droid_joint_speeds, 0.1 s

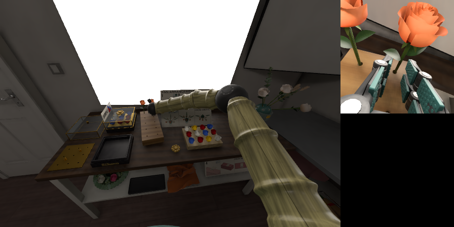R joints 106 -4 57 74 49 39 -87, 954 302 868, 77 31 -55, 37 -93 -1, 26. Torso joints 527. Base. Camera 138 14 1395, 82 13 -55, 16 -99 0

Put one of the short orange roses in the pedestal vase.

[-0.06, -0.01, 0.04, -0.09, 0.01, -0.01, -0.08, 0.77, -0.007, 0.000, 0.000, 0.00]
